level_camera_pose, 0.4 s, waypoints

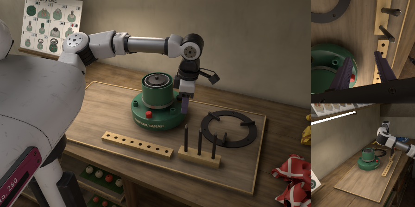R 71 581 765, -8 100 2, -15 1 -99, 42. Base. Camera 779, -3 60 80, 100 5 0
R518645441492600502485501401042 B500500500

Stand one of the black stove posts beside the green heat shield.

R518645426499600500486500401042
